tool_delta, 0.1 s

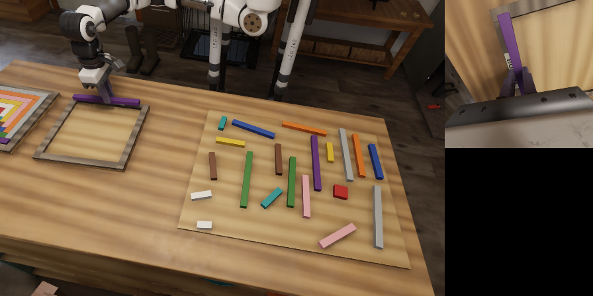R -325 579 635, 5 100 -1, -11 0 -99, 16. Base. Camera 641, 5 79 61, 100 -6 0

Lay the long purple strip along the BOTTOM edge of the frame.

R500504509501500500492
